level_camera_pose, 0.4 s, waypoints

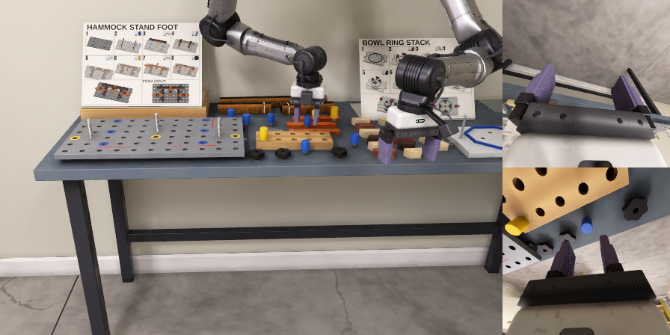R 164 477 1316, 0 100 0, 98 0 -22, 43. L 334 414 918, 0 100 0, -98 0 -20, 94. Base. Camera 593, 0 44 90, 100 0 0
R541619579500600500598500478043 L584603480500600500402500480094 B500500500

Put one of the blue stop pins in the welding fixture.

R541639579
